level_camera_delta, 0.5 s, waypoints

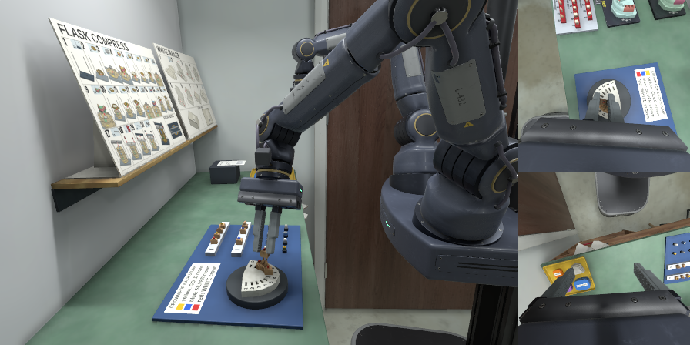R 150 109 1000, 0 100 0, -23 0 -97, 110. L -4 271 472, -18 87 -46, -93 0 36, 14. Camera 368, -1 27 96, 100 5 0

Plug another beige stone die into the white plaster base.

R500500500 L503529493499501500486
